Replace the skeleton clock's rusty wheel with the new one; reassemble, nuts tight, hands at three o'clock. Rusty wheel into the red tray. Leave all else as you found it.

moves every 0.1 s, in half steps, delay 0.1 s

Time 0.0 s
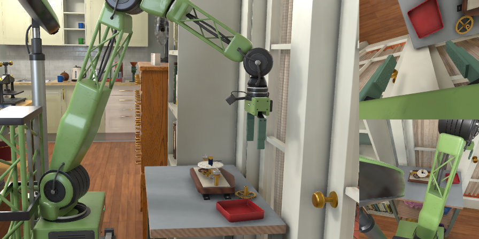C510 R560573561500600500489500599104e460458585

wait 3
B500499501
B500498501
R498500499 B500498502
R497500500500502500500 B500498502
B500497502
R497500500 B500496503
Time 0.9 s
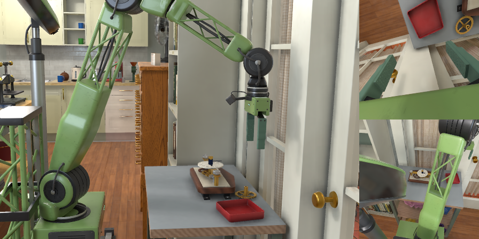C510 R560573561500600500489500599104e460458584

B500496503
R497500500500502500500 B500496503
R497500500 B500496504
R496500499500502500500 B500495505
B500494505
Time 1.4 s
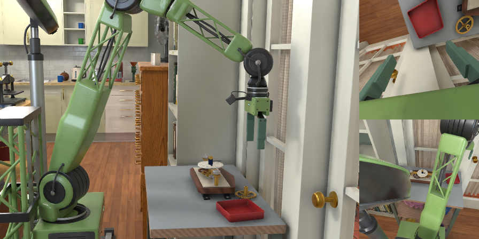C510 R560573561500600500489500599104e459458583

R497500500500502500500 B500493504
R496500502 B500493505
R494500501500502500500 B500493506
R496500499500504500500 B499493506
B499492506
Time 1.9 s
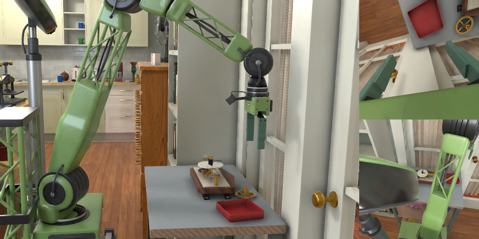C510 R560574561500600500489500599104e459458581

R497500500500502500500 B500492506
R496502502500502500500 B500491507
R493498502500504500500 B500491508
R496498499 B499490508
R497502500500502500500 B499490508
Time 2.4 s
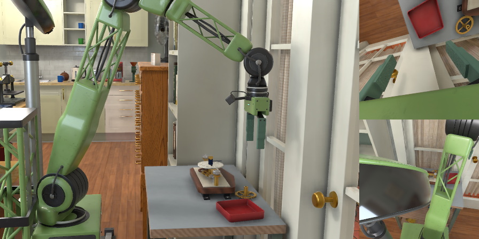C510 R560573561500600500490500599104e459457578

R494500501500504500500 B500490508
R496502502500504500500 B499489508
R494500501500504500500 B499489509
R494498501 B499488509
R498502503500504500500 B498488509
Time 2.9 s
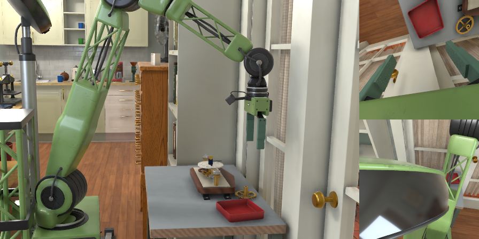C510 R560573561500600500490500599104e458457575

R493500500 B499488510
R496500502500504500500 B499488510
R496500502500504500500 B498487510
R493498500500504500500 B498486510
R497500500500504500500 B498486511
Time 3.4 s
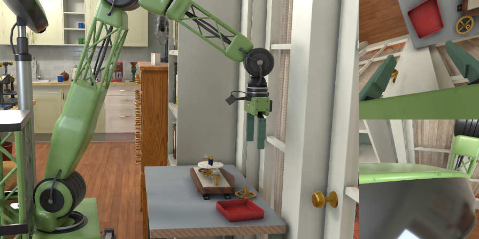C510 R560573561500600500489500599104e458456571

R498500503500504500500 B498486511
R496500502500504500500 B498486511
R496500502500506500500 B498486511
R496498502500506500500 B498485511
R496500502500504500500 B497485512
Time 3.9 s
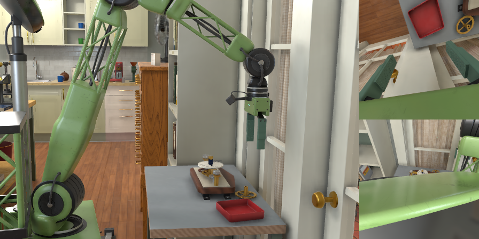C510 R560574561500600500490500599104e458456566

R497502500502504501500 B497485512
R496498505500504500500 B498485512
R500500503500506500500 B497484512
R496500502500506500500 B496484512
R497500500500504500500 B496484512
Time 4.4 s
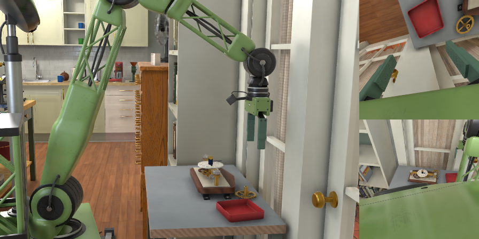C510 R560573561500600500490500599104e458456561

R498500503500504500500 B496484513
R498500503500506500500 B496484513
R499500504500506500500 B496484513
R499502504500504500500 B496484513
R498500503500504500500 B496483513
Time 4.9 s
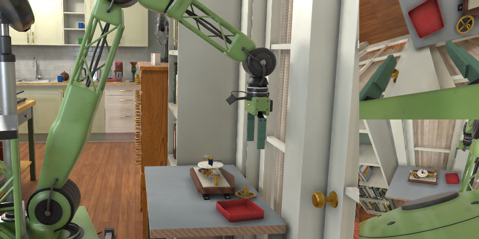C510 R560573560500600500490500599104e458456555

R500500503500506500500 B495483513
R500500503500506500500 B494484513
R499500504500506500500 B495484513
R502500504 B495483513
R502500504502504501500 B494483513
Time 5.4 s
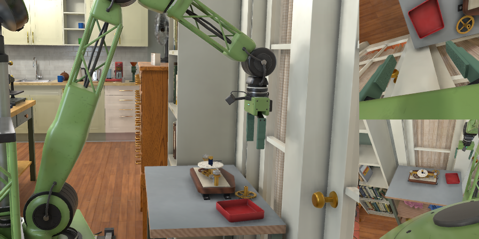C510 R560573560500600499490501599104e459456550

R500498503500506500500 B495484513
R502502504500506500500 B495484513
R502502504500506500500 B494484513
R503498502501506498500 B493483513
R504500505500504500500 B493484513
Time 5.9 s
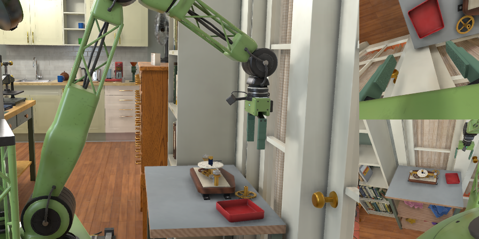C510 R560574560500600500490500599104e460456544

R502500504500504500500 B494484513
R504500505500506500500 B494484513
R506500502500506500500 B493484513
R503498502500504500500 B493484513
R505500504500504500500 B493485513
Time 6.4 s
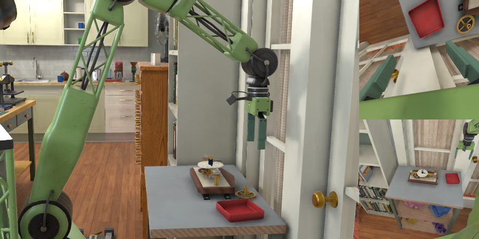C510 R560573560500600500490500599104e461456538

R505500504500506500500 B493485513
R505500504500506500500 B493485513
R506502502500506500500 B493485512
R505500504 B493486512
R508502503500504500500 B493486512
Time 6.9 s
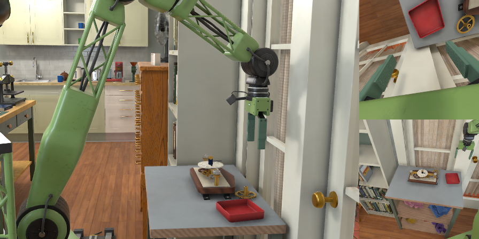C510 R560573560500600500490500599104e462457532

R505500504500506500500 B493486512
R506500502502506501500 B492486512
R505498504 B492486512
R508500503500504500500 B493487512
R508500503500506500500 B493488511
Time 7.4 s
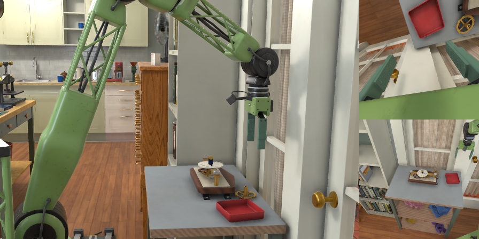C510 R560573560500600500489500599104e463457527

R508500503500504500500 B493488511
R506500502500504500500 B493487511
R508502503500504500500 B492488511
R506500502500504500500 B492489510
R506498502500504500500 B494489510
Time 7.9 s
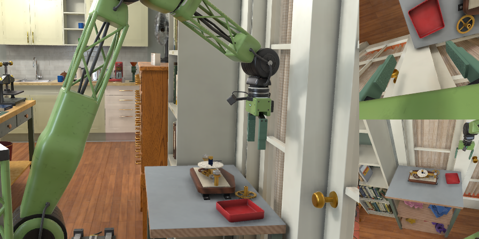C510 R561574560500600500490500599104e465458523

R508500503500504500500 B494489510
R508500503501504498500 B493490510
R508500503501504498500 B493490510
R509502502500504500500 B493490509
R507500500500504500500 B493490509
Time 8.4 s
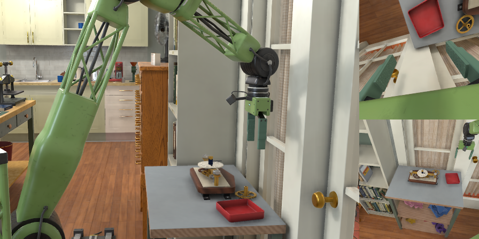C510 R561573560500600500490500599104e466458519

R506498502500504500500 B494491509
R508500503 B494491508
R508502503500502500500 B494492508
R507500500500504500500 B494492508
R506500502 B495492507
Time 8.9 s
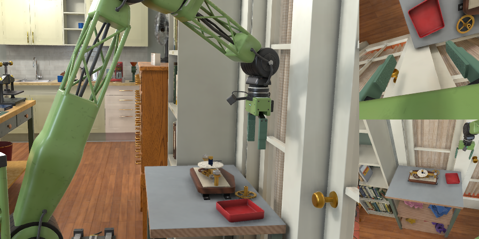C510 R561573560500600500489500599104e467459516

R507502500500502500500 B495493507
R506500502500504500500 B494494507
R505498504 B495494506
R506500502500502500500 B496493506
R507500500500502500500 B496494506
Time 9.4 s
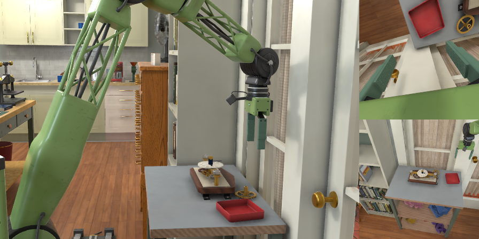C510 R561573560500600500490500599104e468460513

R504498501500502500500 B495495505
R504500501500502500500 B496495505
R504502501500502500500 B497495505
R504502501500502500500 B496496504
R502498501 B497496504
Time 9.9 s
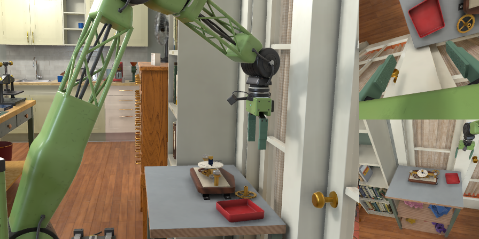C510 R561574560500600500490500599104e469460512

R503500500 B498496504
R504502501500502500500 B497497503
B497498503
R503500500 B498498502
R503500502 B499498502
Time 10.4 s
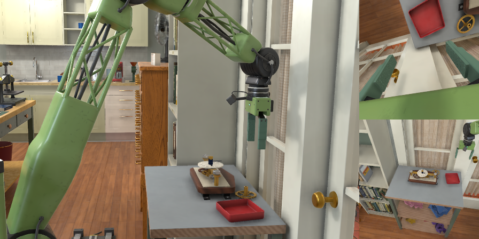C510 R561573559500600500490500599104e468460510

B499498502
hold
B499499501
R502502501500502500500
hold
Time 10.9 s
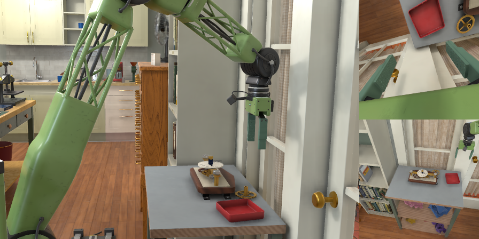C510 R561573560500600500489500599104e469461510

R500500500
hold
hold
hold
R496488512500508500500
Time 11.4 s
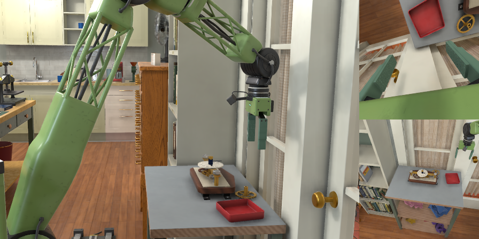C510 R561573560500600500490500599104e469461510

R490478530500514500460
R479478557500516500460
R472486582500516500460
R467496596500516500460
R464502599500516500460
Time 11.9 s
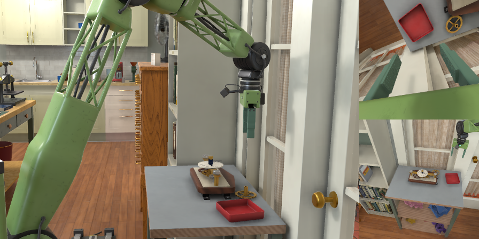C510 R556569574500600500503500600073e467461514

R464508599500516500460
R464510599502516501500
R466514597502518501500
R466520597500518500500
R464524599501516498500
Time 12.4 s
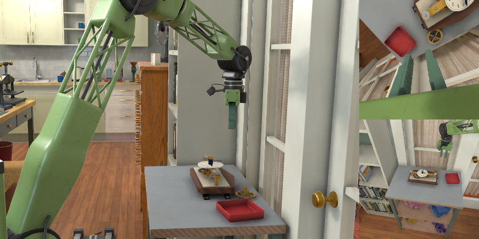C510 R546572602500600499520501598026e467465528

R466526597503516500500
R468530594502516501500
R468538591500516500500
R469548590500516500500
R471554581502516501500
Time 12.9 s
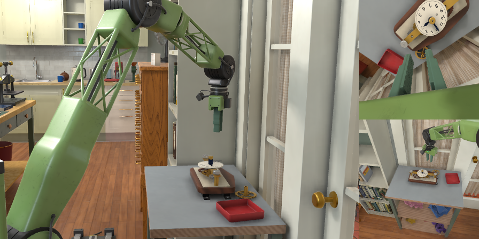C510 R536581628500600499535501594026e468471545

R480560563503516500500
R485556539501516498500
R493542520500516500500
R500524507502516501500
R500508500
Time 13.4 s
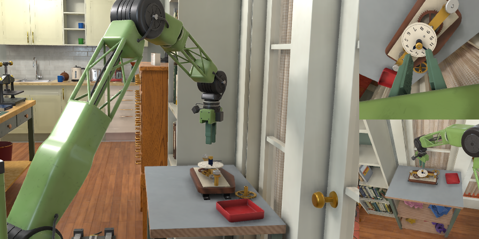C510 R532595640500600499549500587026e470479558

R498502499500502500500
hold
hold
R501508498500514500500
R501516498500528500500
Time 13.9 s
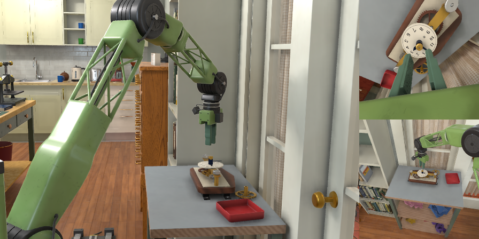C510 R532595640500600500553500585026e470479558

R503520500500534500500
R501520498500534500500
R501522498500532500500
R501520498500532500500
R501520498500532500500
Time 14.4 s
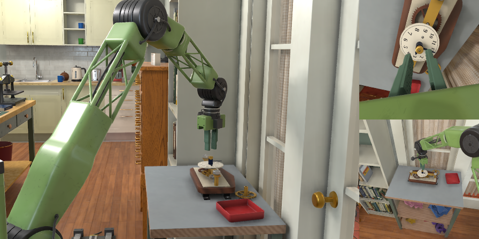C510 R532601640500600500576500564026e472481559

R500520500501530498500
R500524500500524500500
R500526500500514500500
R502524501500506500500
R500518500
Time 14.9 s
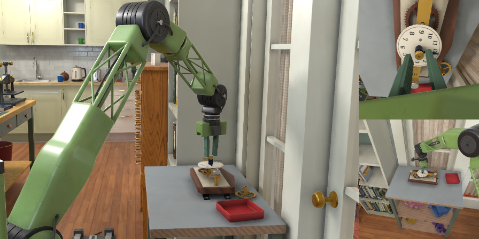C510 R533608640500600500589500547026e474482561

hold
R500502500
hold
hold
R500502500
R500502500500494500480
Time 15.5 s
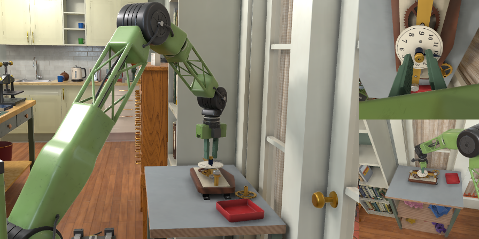C510 R533609640500600500589500546026e474483562

R500502500500466500500
R500500500500436500500
R500500500500424500500
R500500500500422500500
R500500500500420500500
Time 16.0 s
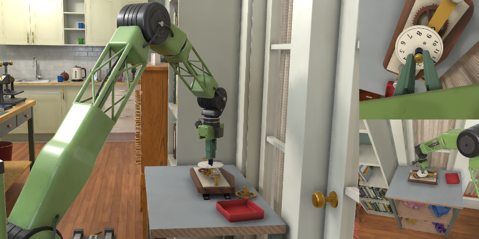C510 R533610640500600500557500582016e474483562

R500500500500420500500
R500500500500420500500
R500500500500420500500
R500500500500420500500
R500498500500420500500
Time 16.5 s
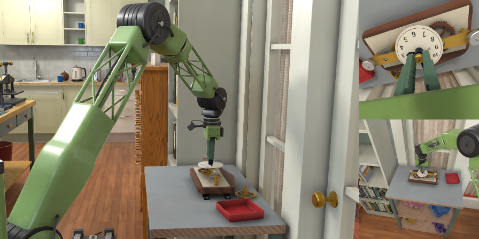C510 R533610640500600500484500599015e474483562

R500498500500420500500
R500498500500420500500
R500500500500422500500
R500500500500422500500
R500498500500420500500
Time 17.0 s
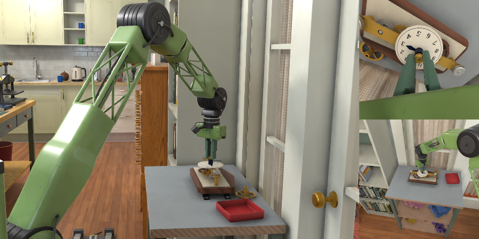C510 R533610640500600500420500560015e474483562

R500498500500420500500
R500498500500420500500
R500498500500420500500
R500498500500420500500
R500498500500420500500
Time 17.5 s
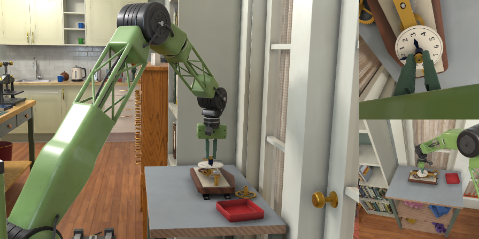C510 R533610640500600500401500487015e474483562

R500498500500422500500
R500498500500422500500
R500498500500420500500
R500498500500420500500
R500498500500420500500
